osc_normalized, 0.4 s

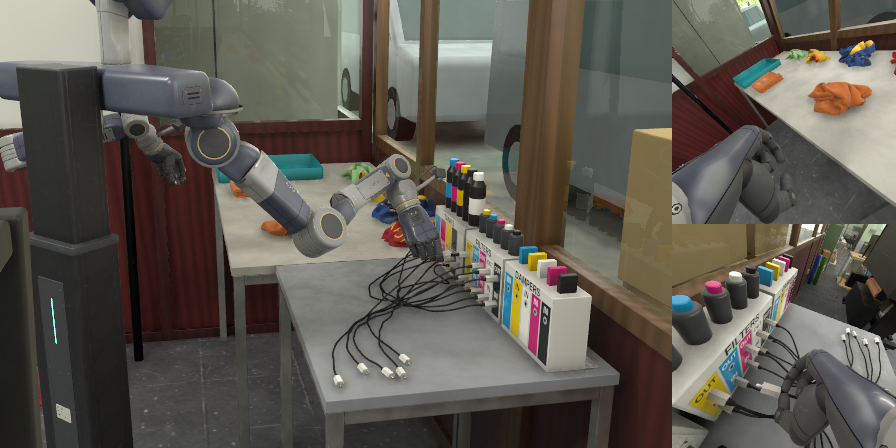R 523 -503 101, 34 -17 -93, -70 -70 -12, 0, tips 17 38 106, 19 52 108, 7 45 63, -10 43 55, -22 42 50. L 452 266 195, 11 -23 -97, -91 -42 0, 7, tips 18 -31 106, 18 -63 108, 7 -44 74, -10 -40 66, -21 -40 59. Base. Camera -1058 -1282 692, 80 54 -28, 56 -83 0

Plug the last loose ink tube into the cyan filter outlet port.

[0.075, -0.138, -0.055, 0.012, 0.008, -0.158, 0.99, 0.005, 0.017, -0.014, 0.007, -0.015, -0.009, 0.000, 0.000, 0.000, 0.000, 0.000, 0.000, 0.000, 0.000, 0.000, 0.000, 0.000, 0.000, 0.000, 0.000, 0.000, 0.86, 0.000, 0.000, 0.000, 0.000, 0.000, 0.000, 0.000, 0.000, 0.000, 0.000, 0.000, 0.000, 0.000, 0.000, 0.000, 0.000, 0.000, 0.000]
